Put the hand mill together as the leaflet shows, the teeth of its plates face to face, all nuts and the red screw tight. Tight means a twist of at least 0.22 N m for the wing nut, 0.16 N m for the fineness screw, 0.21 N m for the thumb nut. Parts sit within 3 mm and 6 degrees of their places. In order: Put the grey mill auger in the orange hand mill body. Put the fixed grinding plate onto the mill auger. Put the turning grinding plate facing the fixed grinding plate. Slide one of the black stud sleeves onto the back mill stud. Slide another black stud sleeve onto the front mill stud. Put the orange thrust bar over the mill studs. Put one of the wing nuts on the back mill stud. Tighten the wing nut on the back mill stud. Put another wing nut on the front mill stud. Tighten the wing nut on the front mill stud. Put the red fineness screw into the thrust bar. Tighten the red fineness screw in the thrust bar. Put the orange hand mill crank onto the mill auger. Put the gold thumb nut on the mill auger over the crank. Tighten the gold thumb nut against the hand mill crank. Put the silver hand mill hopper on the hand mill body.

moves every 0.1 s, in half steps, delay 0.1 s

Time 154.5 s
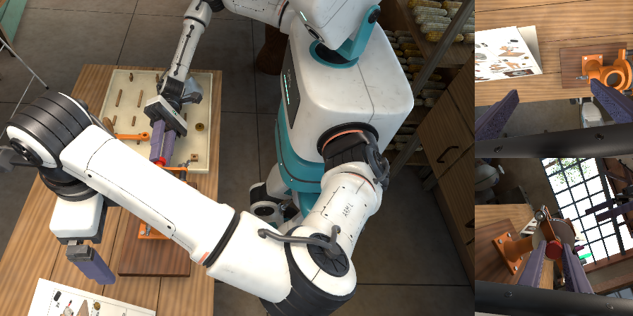C553 R467664366502500400441420499028e492620488 L462630304500600500493500600128e528585276

hold
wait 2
R500502500500500500515
R500502500500500500511
hold
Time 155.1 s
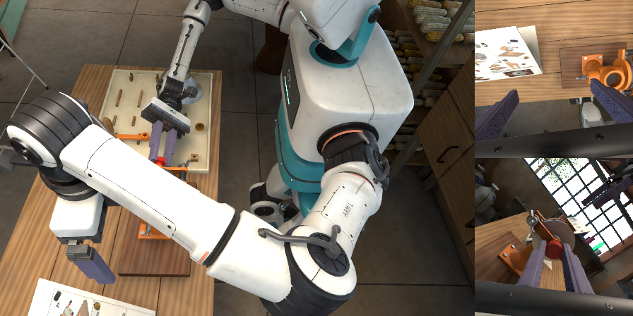C553 R467664366502500400427432499028e491618486 L462630304500600500493500600128e528585276

hold
hold
R500498500
R500498500500500525500
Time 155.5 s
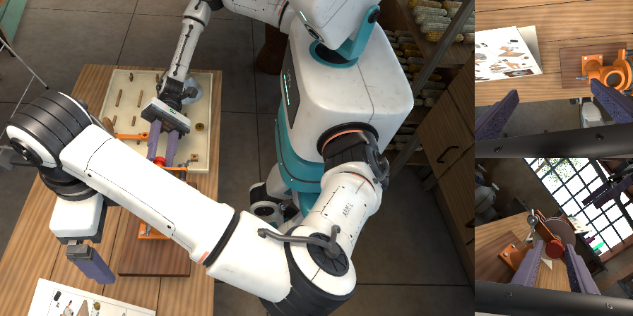C553 R467665366502500400427432499039e491618486 L462630304500600500493500600128e528585276

R500498500499500569500e503514509
R500500500498500598500
R500500500497500608500
R500500500499500609500
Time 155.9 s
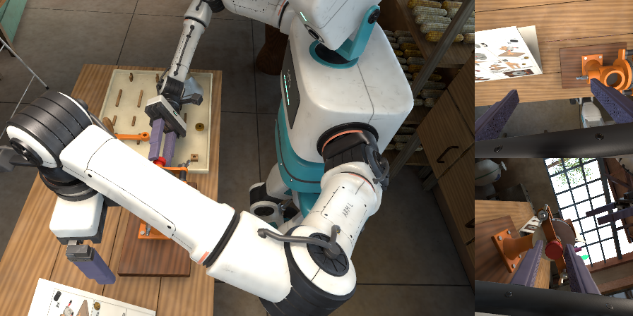C553 R467665366502500400464407499039e492621489 L462630304500600500493500600128e528585277

R500500500499500609500
R500500500499500609500e509530511
R499500502497500608500
R500500500497500608500
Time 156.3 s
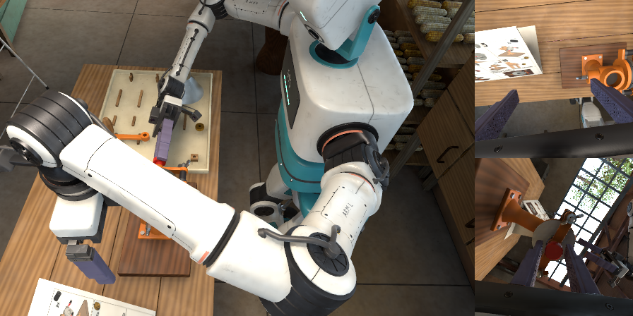C553 R467665366502500400544410501039e495628492 L462630304500600500493500600128e528585277

R500500500499500609500
R500500500499500609500
R500500500497500608500
R500500500497500606500e512526508
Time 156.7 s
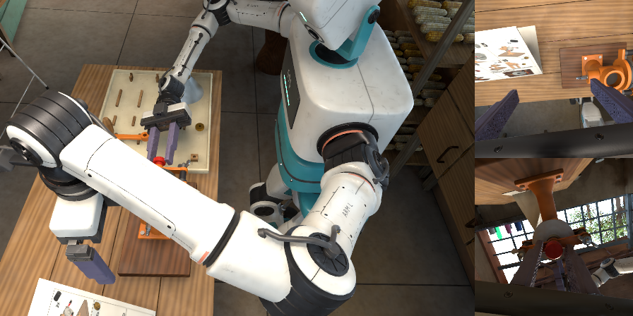C553 R467664366502500400596473502039e497635495 L462630304500600500493500600128e528585277

R500500500497500606500
R500500500497500608500
R499500502497502608500
R500500500497502608500
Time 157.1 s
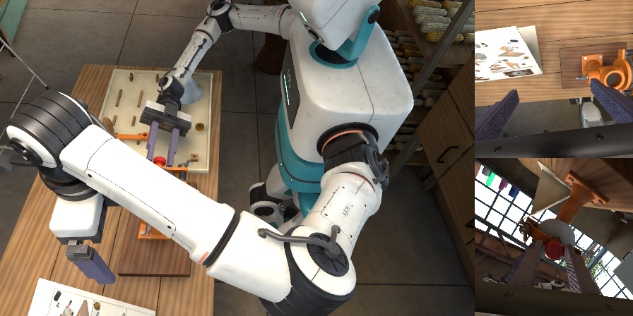C553 R467665366503500400585552502039e500642496 L462630304500600500493500600128e528585277

R502500501497500608500
R500500500499500607500
R500500500499500607500
R501500498497500608500e514530496
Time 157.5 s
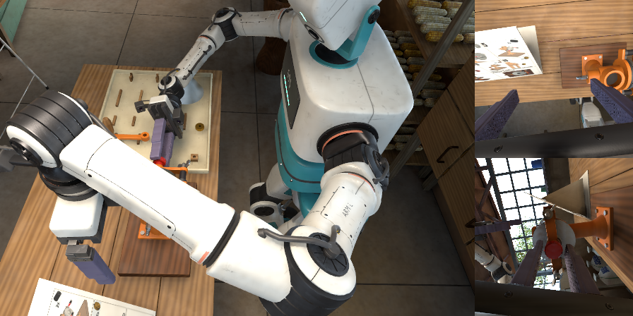C553 R467665366502500400519598501039e504650496 L462630304500600500493500600128e528585277

R501500498497500608500
R500500500497500608500
R500500500497500606500
R500502500497500606500
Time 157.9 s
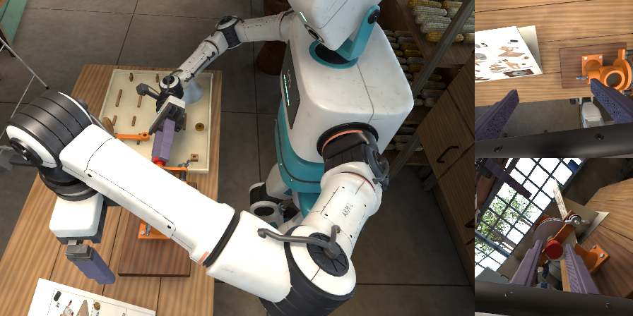C553 R467664366502500400440580499039e507657495 L462630304500600500493500600128e528585277

R500500500497500608500e515528492
R500500500498500596500
R500500500498500571500
R500500500499500542500
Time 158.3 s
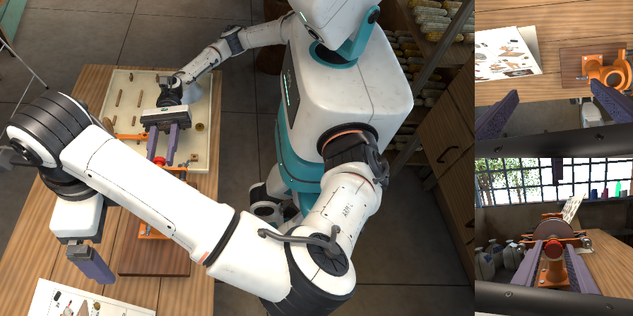C553 R467665366502500400401514498039e510663494 L462630304500600500493500600128e528585277

R500500500501500517500
hold
hold
R500500500498500499461
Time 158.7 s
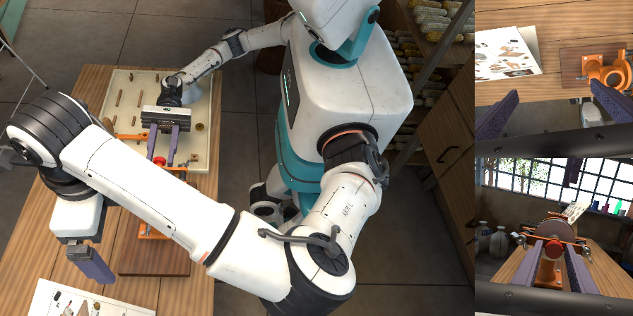C553 R467665366502501400400494498039e511664493 L462630304500600500493500600128e528585277

hold
hold
hold
hold
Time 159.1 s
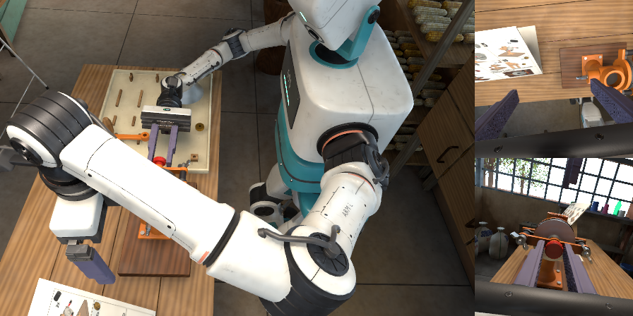C553 R467665366502500400400494498029e511665493 L462630304500600500493500600128e528585277

hold
R500500500502500475500
R500500500503500432500
R500500500502500402500
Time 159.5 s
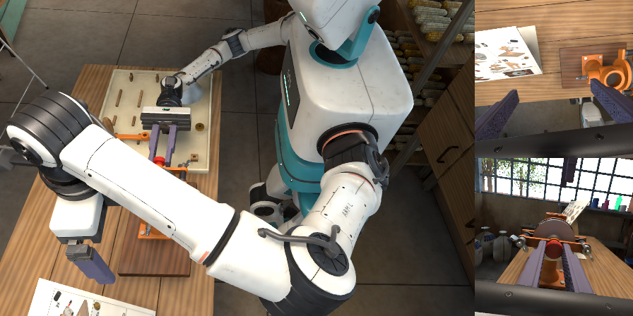C553 R467665366502500400400509498029e511664493 L462630304500600500493500600128e528585277

R500500500503500394500
R500500500503500394500
R500500500503500394500
R500500500503500394500
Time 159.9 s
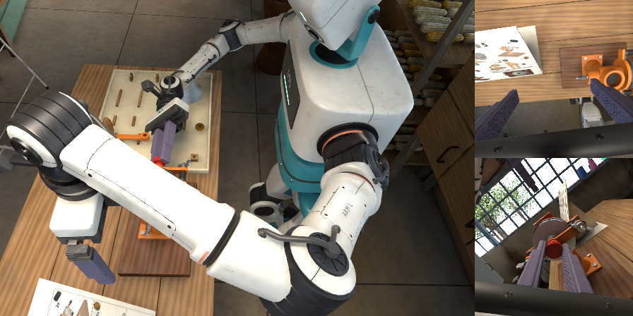C553 R467665366502500400438578499029e508658495 L462630304500600500493500600128e528585277

R500500500503500394500e482464505
R500500500503500392500
R500500500501500391500
R500500500503500394500
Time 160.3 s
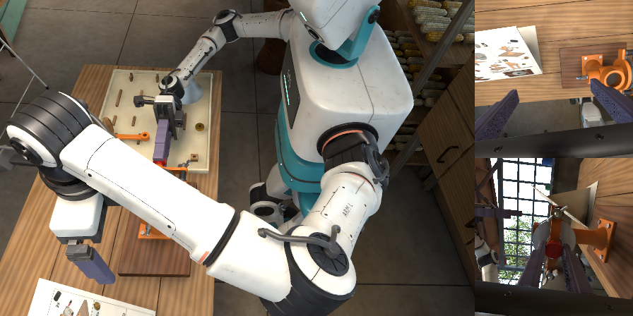C553 R467664366502500400515599500029e504651496 L462630304500600500493500600128e528585277

R500500500503498394500
R500500500501500393500
R500500500503500394500e483466494
R500502500503500394500
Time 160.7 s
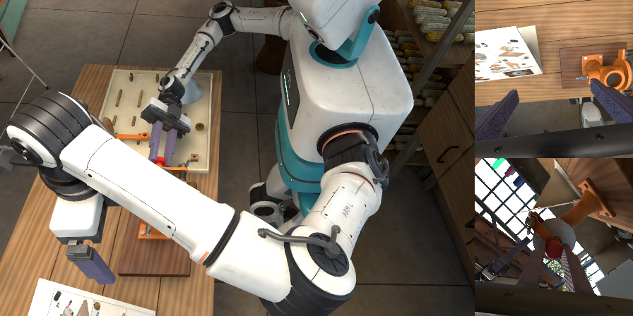C553 R467664366502500400582557501029e501644496 L462630304500600500493500600128e528585277

R500502500503500394500
R500502500503500394500
R500502500503500394500
R500502500503500394500e485462489
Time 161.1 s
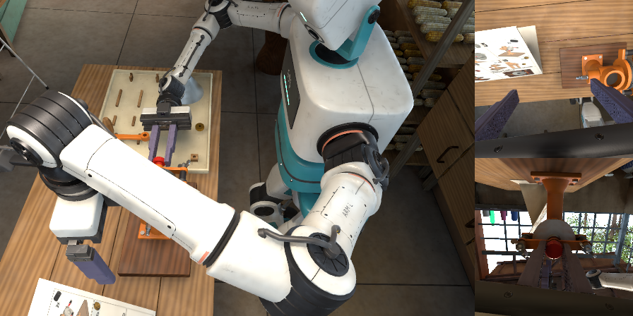C553 R467664366502499400598479502029e498637495 L462630304500600500493500600128e528585277

R500502500503500394500
R501502498503498394500
R501502498503498392500
R501502498503500392500
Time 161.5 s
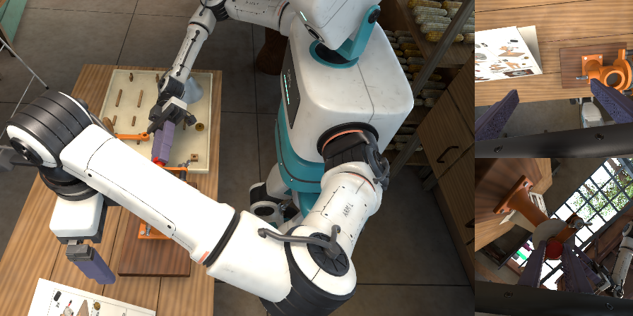C553 R467664366502500400551414501029e495630493 L462630304500600500493500600128e528585277

R501502498503500394500
R503502499503498394500e486462479
R503500499503498392500 Le502498501
R500500500502500415500
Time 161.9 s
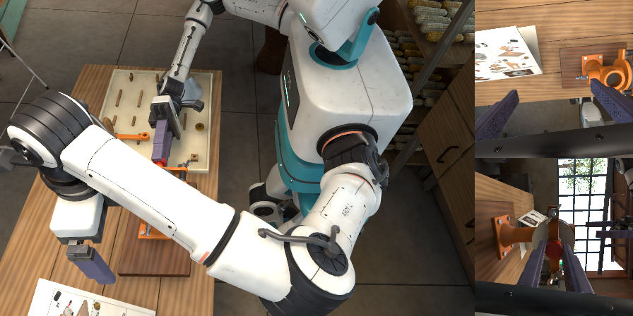C553 R467664366502500400473404500029e492622489 L462630304500600500493500600128e528585277

R500500500501500458500
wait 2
R501500498501500498515
R501500498501500498511
hold
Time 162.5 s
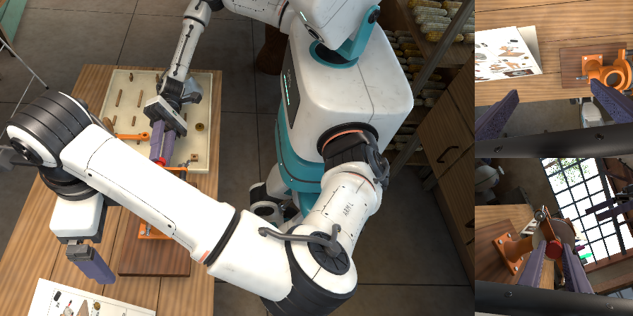C553 R467665366502500400448415499029e491619487 L462630304500600500493500600128e528584277

hold
hold
R500500500
R500500506 L499500504499500502494
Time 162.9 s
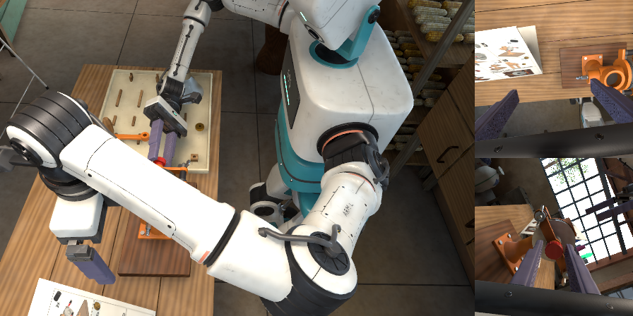C553 R467665365502500400447415499040e491619487 L462630304500600500493500600128e528584277

R500500527501500504500 L496498524499500508500
R499500550503502516500 L492494550499500516477
R495500574511504550500 L488498582499502523500
R488500589520504582500e556486587 L485506606500502525487
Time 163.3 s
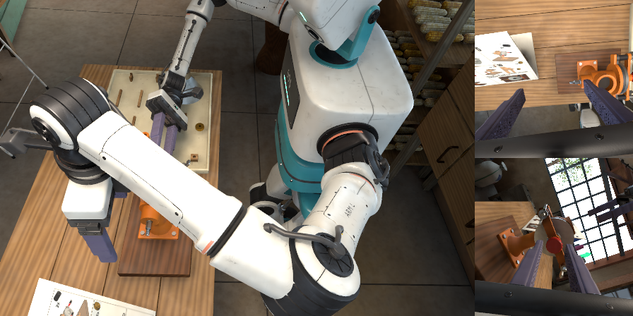C553 R467665373500503400456410497040e493617491 L461629311492600499493500600105e529584276

R484500594524502594500e565492590 L483518617501502523500e486480523
R482500595526498597500e566488576 L483524618501502523489
R482498595529494598500 L483534618499500523500
R479498596532490596500 L483542617499502523489
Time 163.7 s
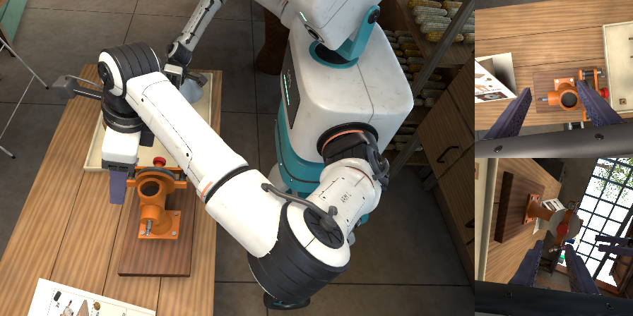C553 R463665394491519402526406480040e507614509 L457633337474596498494500600081e526580282

R479500596535486593500e568490551 L482546614501502521500
R479500596536482591500e567502547 L483550612501502521490
R479500598538478590500e565502540 L483556612501502521500
R479500598543474589500e559500532 L481562610500502519490
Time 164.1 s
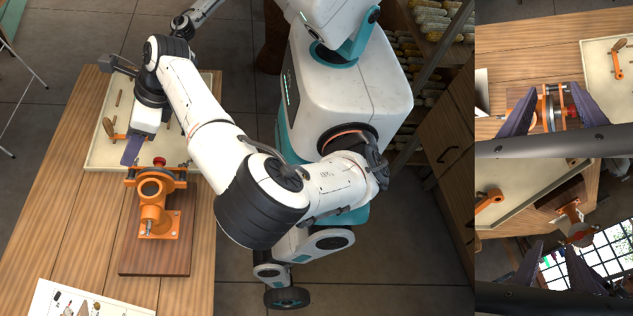C553 R459664416482535408583455467040e522612521 L454644362458591498495500600060e516576294

R477502598544472586500e553506525 L481566605500502519500
R477502598544468584500e550512522 L479568603500502519490
R479502596548464581500 L481574599500500519500
R478502596551462577500 L479576596501500521492
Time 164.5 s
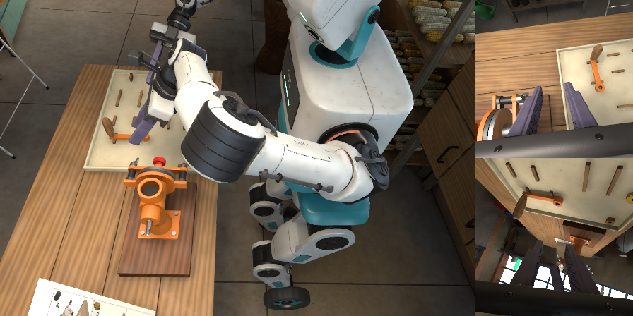C553 R454664437474550417596525485040e535614527 L450658385446584497496500600040e505576315

R478500594551458575500 L478580594500502521500
R479500592552454574500 L476584589500502519500
R479502590555450570500 L473588584500502519500
R479500586556448567500 L470588574500502521500
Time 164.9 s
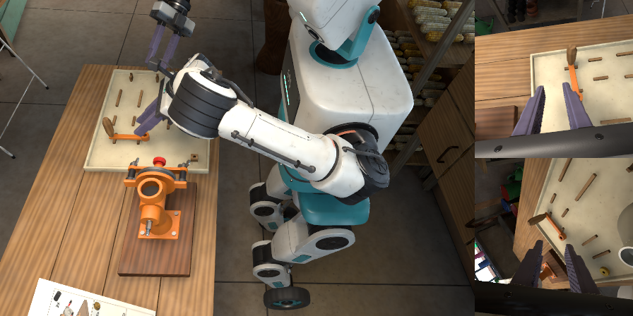C553 R449664458466563430563570533040e542615530 L445677405435576497496500600032e497586339

R481500580558446563500 L466580554500502519500e480596563
R482502574561444560500 L466564535500502515500e479598525
R484502562562442554500 L476536515501500509500e489562509
R487502548558444548500 L491510503501500504500e496524501
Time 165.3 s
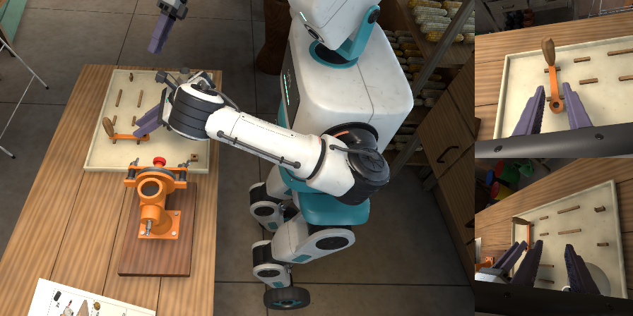C553 R445664476460574446506561579040e545615531 L439693416427568498497500600032e492605354

R491502527537464529500 Le499504497
R498500508 L499500497
R500500500502498501500
hold
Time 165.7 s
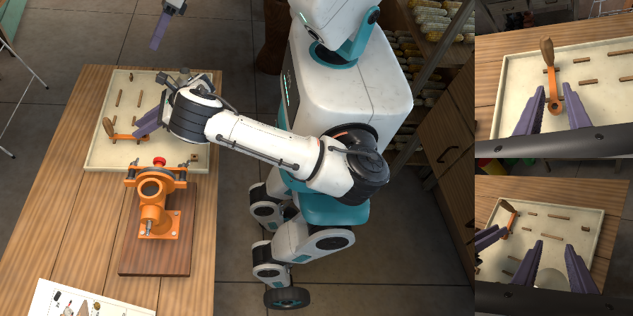C553 R444665481458578454478540589040e545615531 L438693416426567498497500600032e492608354

hold
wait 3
L498502499
hold
hold
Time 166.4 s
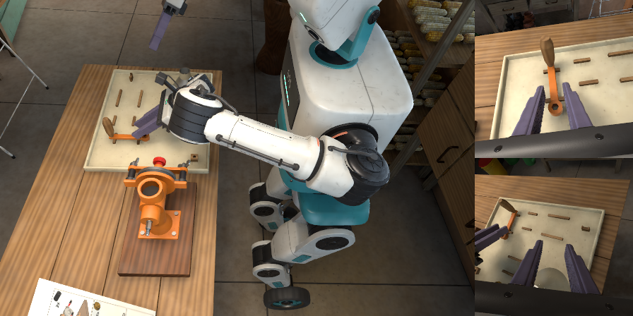C553 R444665481458578454478540589040e545615531 L438693416426567498497500600032e492608354

hold
L486514498e495524496
L472528495e492540491
L468530496e494542494
L473524498500500500500e497528501
